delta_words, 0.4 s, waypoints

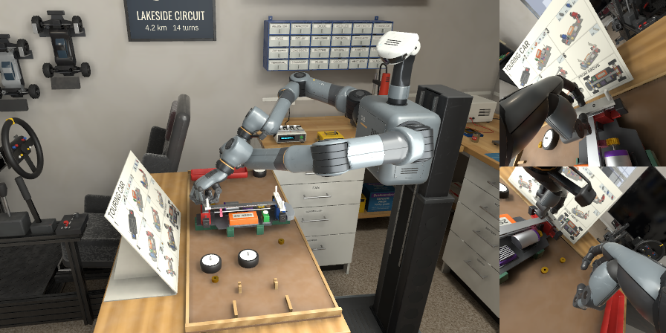R -67 603 1299, 0 100 0, -95 0 -31, 16, tips 17 23 107, 26 69 109, 6 44 75, -13 40 67. L -145 637 1089, -3 100 -8, 92 6 40, 5, tips 19 -31 107, 25 -59 109, 6 -45 64, -14 -43 56. Base. Camera 737, 0 41 91, 100 -1 0

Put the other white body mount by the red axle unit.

R near 1 open 1t500500500i500500500m500500500r500500499 L left 2 down 3 away 2 tipaway 0 close 5t500494498i500508496m500500500r500500500 B500500500
